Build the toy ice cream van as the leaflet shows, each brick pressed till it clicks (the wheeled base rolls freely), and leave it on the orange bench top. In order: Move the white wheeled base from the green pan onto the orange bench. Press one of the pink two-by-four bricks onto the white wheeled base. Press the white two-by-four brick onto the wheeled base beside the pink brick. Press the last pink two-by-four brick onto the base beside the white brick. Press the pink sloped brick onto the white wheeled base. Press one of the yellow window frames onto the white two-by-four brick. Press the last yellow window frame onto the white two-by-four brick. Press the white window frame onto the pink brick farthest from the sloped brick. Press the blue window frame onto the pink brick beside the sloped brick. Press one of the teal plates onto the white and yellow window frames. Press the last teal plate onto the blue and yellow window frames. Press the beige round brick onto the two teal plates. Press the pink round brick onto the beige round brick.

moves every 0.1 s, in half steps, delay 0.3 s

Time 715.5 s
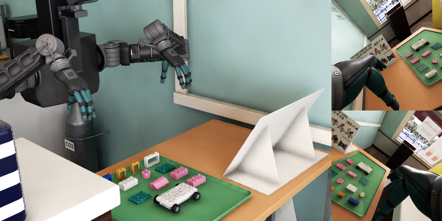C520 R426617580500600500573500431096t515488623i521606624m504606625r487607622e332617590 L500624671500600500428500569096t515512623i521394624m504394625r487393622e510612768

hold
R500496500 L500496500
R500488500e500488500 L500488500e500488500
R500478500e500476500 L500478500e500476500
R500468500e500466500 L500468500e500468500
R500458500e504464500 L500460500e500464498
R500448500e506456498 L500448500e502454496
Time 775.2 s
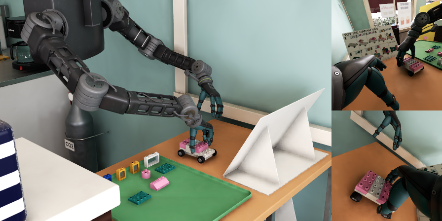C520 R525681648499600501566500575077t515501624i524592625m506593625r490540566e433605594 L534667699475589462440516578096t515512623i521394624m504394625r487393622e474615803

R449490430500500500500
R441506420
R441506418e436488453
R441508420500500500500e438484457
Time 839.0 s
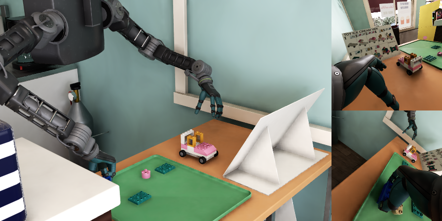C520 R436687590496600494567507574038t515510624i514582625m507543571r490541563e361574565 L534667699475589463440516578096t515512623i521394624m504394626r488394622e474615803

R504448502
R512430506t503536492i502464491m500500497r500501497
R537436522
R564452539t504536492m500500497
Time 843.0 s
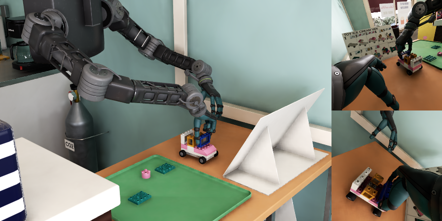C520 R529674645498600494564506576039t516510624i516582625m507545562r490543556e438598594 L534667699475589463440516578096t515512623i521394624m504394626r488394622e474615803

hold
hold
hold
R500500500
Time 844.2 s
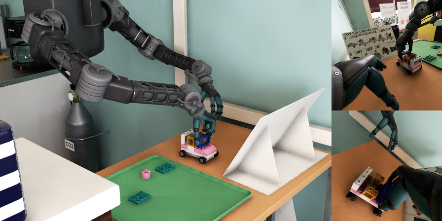C520 R528674645500600492566506575039t516510624i516582625m507545562r490543556e437598593 L534667699475589463440516578096t515512623i521394624m504394626r488394622e474615803

hold
hold
hold
R500508500
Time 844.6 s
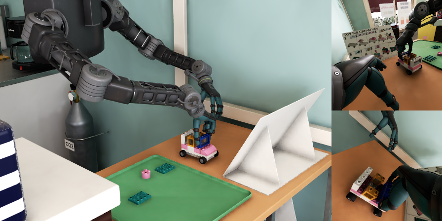C520 R529674645500600492566506575039t516510624i516582625m507545562r490543556e437598593 L534667699475589463440516578096t515512623i521394624m504394626r488394622e474615803

R500512500
R498516500
R496520502t504536492
R494522502
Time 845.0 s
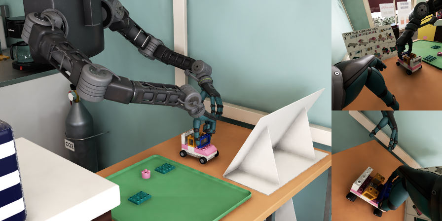C520 R529674645501600492566506575039t516510624i516582625m507545562r490543556e437598593 L534667699475589463440516578096t515512623i521394624m504394626r488394622e474615803

R492526502
R492526502t502537492
R494516502
R494510502
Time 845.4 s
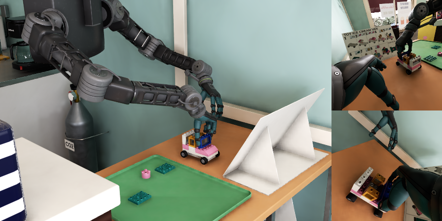C520 R529676645501600492566505575039t516509624i516581625m507545562r490543556e437599594 L534667699475589463440516578096t515512623i521394624m504394626r488394622e474615803

R494504502
R496500500
R498498500t501529495i502474495
R498498498t500510499i500491499
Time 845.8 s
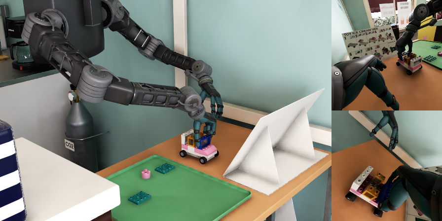C520 R529675646501600493566505575039t516509624i516581625m507545562r490543556e437599594 L534667699475589463440516578096t515512623i521394624m504394626r488394622e474615803

Rt500499500i500501500
Rt500496500i500503500
Rt500495500i501504500
Rt499491500i500510500m500499505r500498504
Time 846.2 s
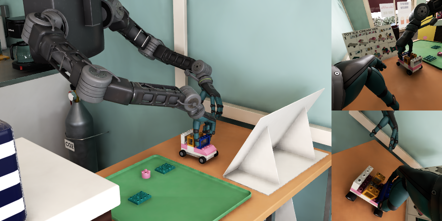C520 R528675645500600492566505575041t516508624i515583625m507545562r490543556e437599593 L534667699475589463440516578096t515512623i521394624m504394626r488394622e474615803

Rt499494500m500499506r500499505
Rt499498500i499504500m500500506r500499505
Rm500500506r500499505
Rm500499505r500499504
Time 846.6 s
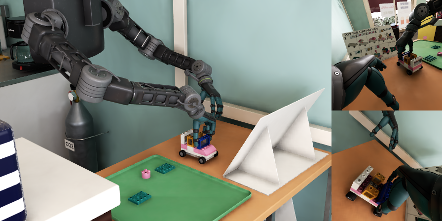C520 R528675645500600492566506575054t515499624i516592625m507544567r490542559e437599593 L534667699475589463440516578096t515512623i521394624m504394626r488394622e474615803

Rt500501500m500499504r500499504
hold
hold
R500486500
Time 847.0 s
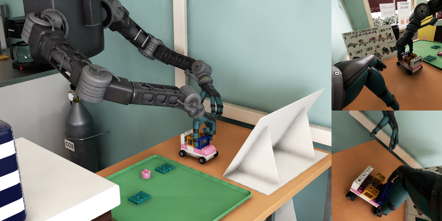C520 R528675645500600492566506575052t515501624i515592625m507544573r490541565e437598593 L534667699475589463440516578096t515512623i521394624m504394626r488394622e474615803

R500470500
R500448500
R500436500
R500444500
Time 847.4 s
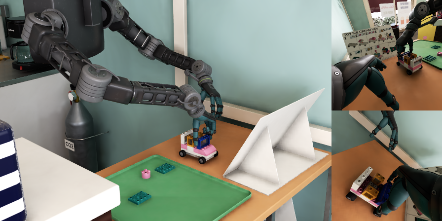C520 R528672645500600492566506575052t515501624i515592625m507544574r490540566e437597592 L534667699475589463440516578096t515512623i521394624m504394626r488394622e474615803

R500460500e502476488
R500480502
hold
hold
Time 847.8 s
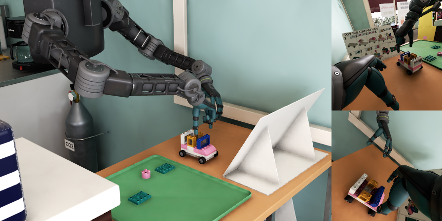C520 R528661645500600492566506575052t515501624i515592625m507544574r490540566e436592589 L534667699475589463440516578096t515512623i521394624m504394626r488394622e474615803

hold
Ri500501500
Rt500497500i500504500
Rt500492500i500509500
Rt500489499i500511499
Rt500490498i500508498
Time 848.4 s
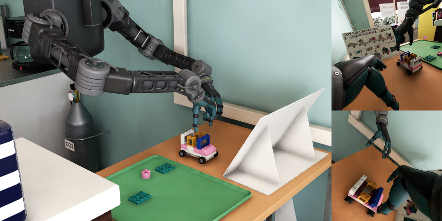C520 R528660645500600492566506575053t515500624i515594625m507544574r490540566e437591589 L534667699475589463440516578096t515512623i521394624m504394626r488394622e474615803

hold
hold
hold
hold
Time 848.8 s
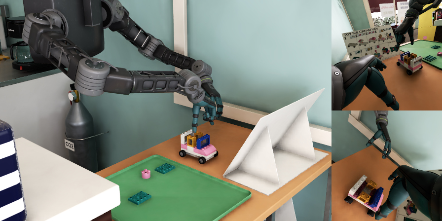C520 R528660645500600492566506575070t515488623i515603625m507544574r490540566e437591589 L534667699475589463440516578096t515512623i521394624m504394626r488394622e474615803

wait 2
R492500490t500516502i500488501
R481500477t500519498
R464502454t500516496i500489499
R449504438502500500500t500512488i500491489
R437508425504500500500t500506491i500490484
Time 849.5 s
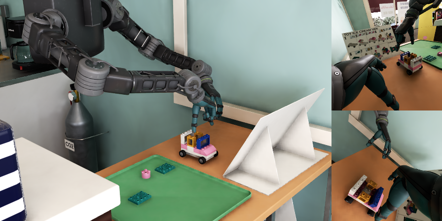C520 R527660644500600492566506575059t515496624i515595626m507544574r490540566e435591587 L534667699475589463440516578096t515512623i521394624m504394626r488394622e474615803

R433510419t500505491i500497492
R431516417502500502500i500499496e424490455
R433518417502502502500t498501497i500499497e426488461
R433522417504502500500t500500499e425490467
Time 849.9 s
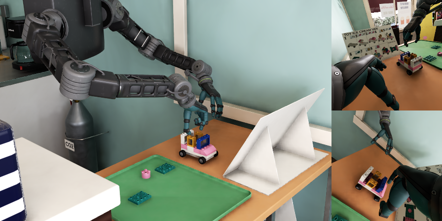C520 R516661630501600494566504575035t515512613i515580613m507544574r490540566e420591576 L534667699475589463440516578096t515512623i521394624m504394626r488394622e474615803

R433524419
R433524419502500500500
R433524419502500502500t501500500
R431524417504500502500
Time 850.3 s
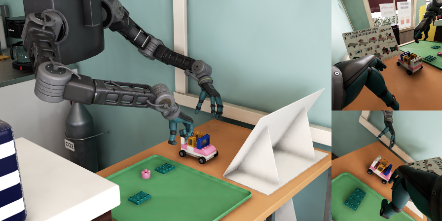C520 R502665612501600496567503575033t514514609i515580610m507544574r490540566e404589569 L534667699475589463440516578096t515512623i521394624m504394626r488394622e474615803

R433524417
R433524419502500500500
R433524419502502500500
R437522423502502500500
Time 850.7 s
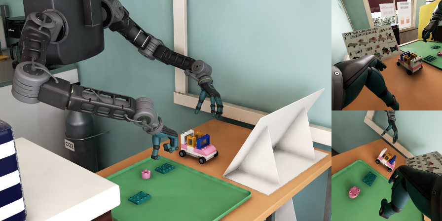C520 R487670595500600498566502575033t515514609i515580610m507544574r490540566e390588566 L534667699475589463440516578096t515512623i521394624m504394626r488394622e474615803

R445520432502500500500e470488497
R462514452
R477508471
R489504488
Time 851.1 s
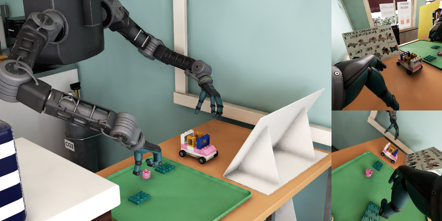C520 R474675578500600499567500574033t515514609i515580610m507544574r490540566e380585565 L534667699475589463440516578096t515512623i521394624m504394626r488394622e474615803

R496502494
hold
hold
hold
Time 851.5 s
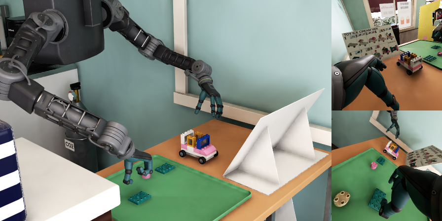C520 R469677572500600500567500574033t515514609i515580610m507544574r490540566e378585565 L534667699475589463440516578096t515512623i521394624m504394626r488394622e474615803

R498512500502500502500
R496526498
R496544498
R498556500
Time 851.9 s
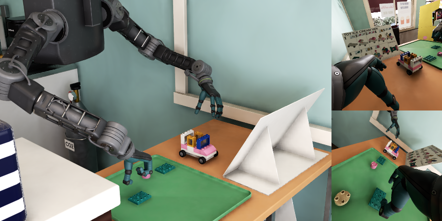C520 R469678572500600500567500574033t515514609i515580610m507544574r490540566e379585565 L534667699475589463440516578096t515512623i521394624m504394626r488394622e474615803

R500554500
R500544500
R500532498
R500522500
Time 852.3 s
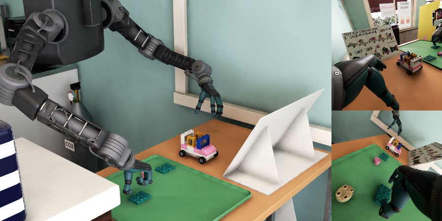C520 R469688572499600501567500574033t515514609i515580610m507544574r490540566e382591566 L534667699475589463440516578096t515512623i521394624m504394626r488394622e474615803

R500512500
Ri500500501
Rt500505498i500499500
hold
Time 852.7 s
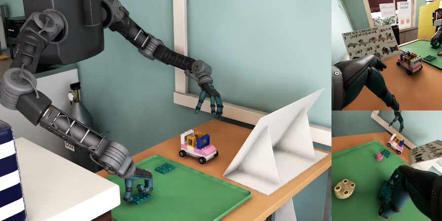C520 R469692572499600500567500574033t516514608i515580609m507544574r490540566e384593567 L534667699475589463440516578096t515512623i521394624m504394626r488394622e474615803

Rt500502499
Rt499502500i500496500r500500499
R500506504500500500500t499504500i501493499m500500497r500500497
Rt498505500i501492499
Rm500500497r500500497
Ri501493499m500500497r500500497
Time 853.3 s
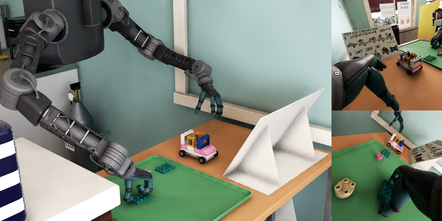C520 R469692572500600501567500574031t517516607i516580608m507544574r490540566e384594567 L534667699475589463440516578096t515512623i521394624m504394626r488394622e474615803

R498508502m500500497r500500497
hold
Rm500500497r500501497
R498500502
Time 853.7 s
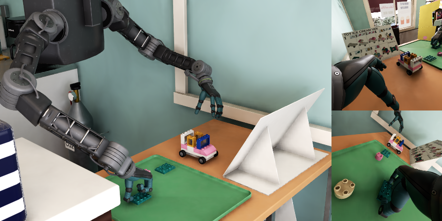C520 R469692572500600500567500574031t517515607i516579608m507544569r490541561e383594567 L534667699475589463440516578096t515512623i521394624m504394626r488394622e474615803

R498490502m500500497r500501497
R498466502
R502436502m500501498r500501498e483460485
R511426516
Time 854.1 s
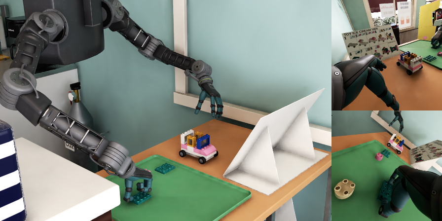C520 R469692572500600500567500574031t516515608i516579609m507544566r490542558e383593567 L534667699475589463440516578096t515512623i521394624m504394626r488394622e474615803

R526436545
R537456572
R547472586
R550480588
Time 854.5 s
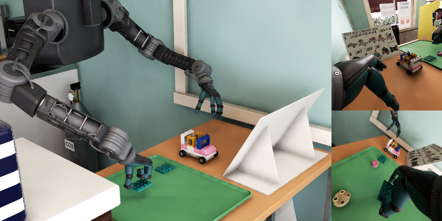C520 R471678576500600500567500574032t516515608i516579609m507545564r490543556e380586565 L534667699475589463440516578096t515512623i521394624m504394626r488394622e474615803

R550484588
R550484590e548510506
R550484590e554510508
R550484588e556510510
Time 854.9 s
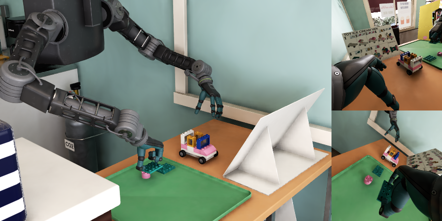C520 R481673595500600500567500574032t516515608i516579609m507545564r490543556e387588565 L534667699475589463440516578096t515512623i521394624m504394626r488394622e474615803

R548486590500498500500e558510512
R550484590
R550484588
R550486588
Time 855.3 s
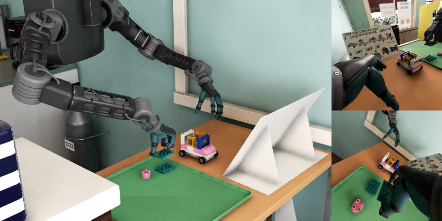C520 R492670614500600500567500575032t516515608i516579609m507545564r490543556e399590568 L534667699475589463440516578096t515512623i521394624m504394626r488394622e474615803

R550486588
R550488590
R550490590e568510539
R549494586t501506499m500500499e566510543
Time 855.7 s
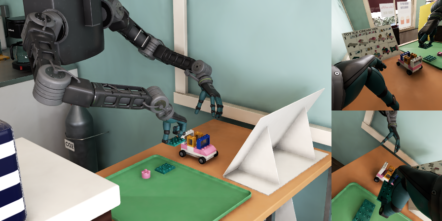C520 R502667634499600500566500575032t516515608i516579609m507545564r490543556e412593573 L534667699475589463440516578096t515512623i521394624m504394626r488394622e474615803

R545498578e558510542
R532506559
R519512535
R508514512
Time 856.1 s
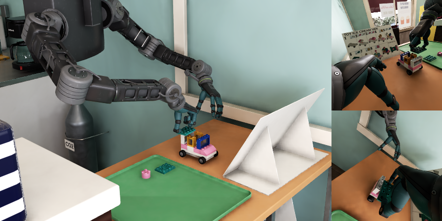C520 R513665652500600500566500575032t516515608i516579609m507545563r490543556e427596583 L534667699475590463440516578096t515512623i521394624m504394626r488394622e474615803

R502512502
R500506500
hold
R500502500
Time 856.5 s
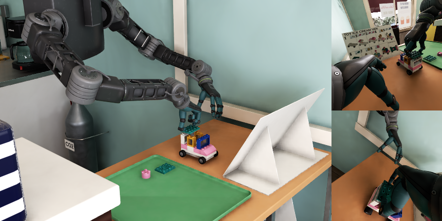C520 R515668657500600500566500575032t516515608i516579609m507545563r490543556e430598586 L534667699475589463440516578096t515512623i521394624m504394626r488394622e474615803

hold
hold
hold
R500502500500502500500
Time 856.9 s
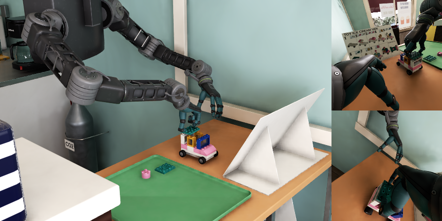C520 R515668657500600500566500575032t516515608i516579609m507545563r490543556e430598586 L534667699475589463440516578096t515512623i521394624m504394626r488394622e474615803

R502504498500504502500
R500506498
R500506500
R500506500
R500506500
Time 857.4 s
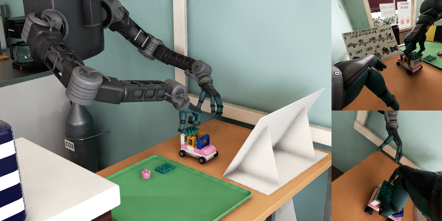C520 R515669656499600500568501574032t516515608i516579609m507545563r490543556e430598587 L534667699475589463440516578096t515512623i521394624m504394626r488394622e474615803

R500504500
hold
hold
hold
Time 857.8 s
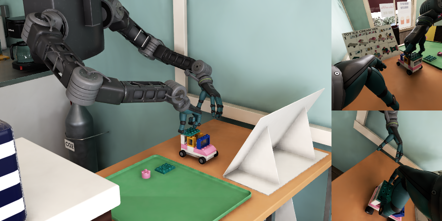C520 R515670656499600500568501574032t516515608i516579609m507545563r490543556e430598587 L534667699475589463440516578096t515512623i521394624m504394626r488394622e474615803

R500508500
R500514500
R498516502
R496520504
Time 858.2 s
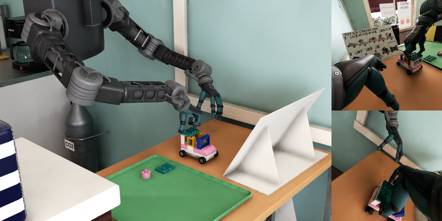C520 R516670656499600500568500574032t516515608i516579608m507545563r490543556e430599587 L534667699475589463440516578096t515512623i521394624m504394626r488394622e474615803

R496524504
R496526502i500495500
hold
hold
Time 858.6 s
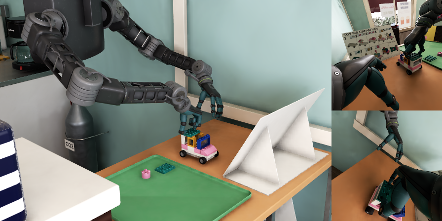C520 R516671656499600500568500574032t516514607i516579608m507545563r490543556e430599587 L534667699475589463440516578096t515512623i521394624m504394626r488394622e474615803

R492516506
R492508506
R494504504
R498500502t500505500i501496500
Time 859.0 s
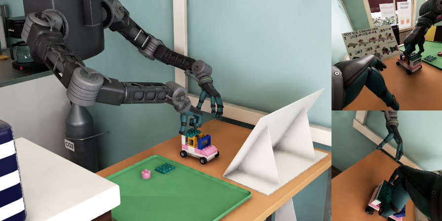C520 R516671656499600500568501574032t516514607i516579608m507545563r490543556e430599587 L534667699475589463440516578096t515512623i521394624m504394626r488394622e474615803

R498498500t500501500i500498500
Rt500498501i500501501
R500496500t499497502i499502502
R502492500
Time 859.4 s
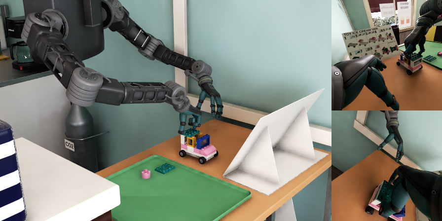C520 R515671657499600500568501574032t516515608i516579609m507545563r490543556e430599587 L534667699475589463440516578096t515512623i521394624m504394626r488394622e474615803

R502492500t500499501m500500501r500500501
R500496500i500500501m500499505r500499505
Rt500501500m500498507
Rm500499507r500499505
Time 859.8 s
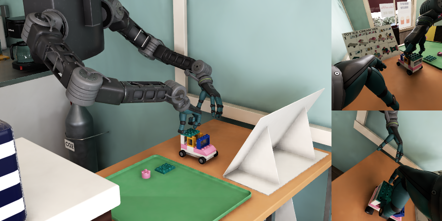C520 R515669657499600500568501574036t516512610i515581611m507545563r490543556e430599587 L534667699475589463440516578096t515512623i521394624m504394626r488394622e474615803

R500500500m500500506r500499505
R500490500r500499505
R498478496i500499500m499501503
R491464484t499500499i500499499
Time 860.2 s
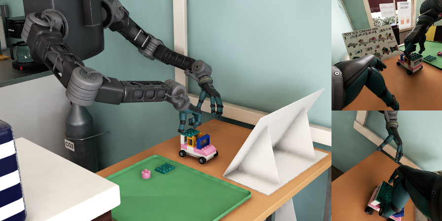C520 R515669657499600500568501574034t516513610i515581611m507543571r490541563e430599587 L534667699475589463440516578096t515512623i521394624m504394626r488394622e474615803

R477458467m500500501e475472465
R462472444t500500499i500500499
R453494428
R447516422500500500500
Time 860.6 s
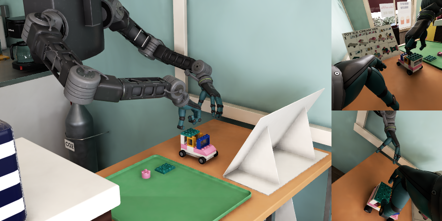C520 R513662653499600500568500574034t515513609i515580611m506544574r490540566e427595582 L534667699475589463440516578096t515512623i521394624m504394626r488394622e474615803

R449528424
R453540428
R457550432500498500500
R462550440e459500486
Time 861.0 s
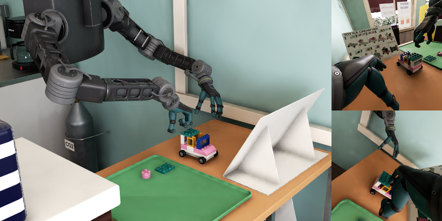C520 R503664637500600500568500574034t515513609i515580610m506544574r490540566e414593573 L534667699475589463440516578096t515512623i521394624m504394626r488394622e474615803

R468544449e466498491
R477530465
R487520479
R494510492
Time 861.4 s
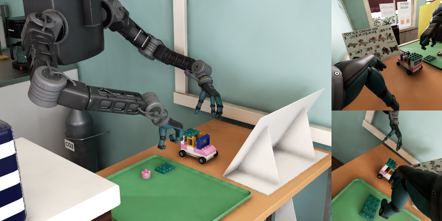C520 R494674624500600500567500574034t515513609i515580610m506544574r490540566e404593570 L534667699475589463440516578096t515512623i521394624m504394626r488394622e474615803

R498504496
hold
hold
hold
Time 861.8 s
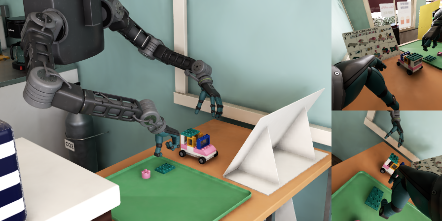C520 R493677621500600500567500574034t515513609i515580610m506544574r490540566e402594570 L534667699475589463440516578096t515512623i521394624m504394626r488394622e474615803

R498510498500500498500
R498524496500502498500
R498544496
R498556498
R498554498
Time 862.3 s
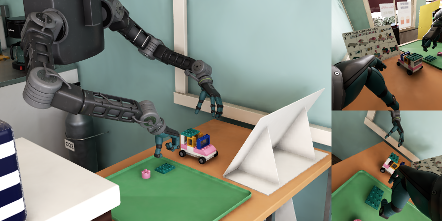C520 R492679620500600500568500574034t515513609i515580610m506544574r490540566e402595570 L534667699475589463440516578096t515512623i521394624m504394626r488394622e474615803

R500544500
R502530498
R500520500
R500510500
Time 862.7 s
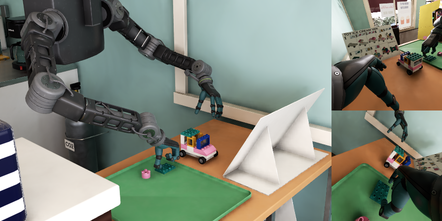C520 R492690620500600500568500574034t515513609i515580610m506544574r490540566e403600573 L534667699475589463440516578096t515512623i521394624m504394626r488394622e474615803

R498508500
Rt501506498i501495498
hold
Rt500501500i500499500
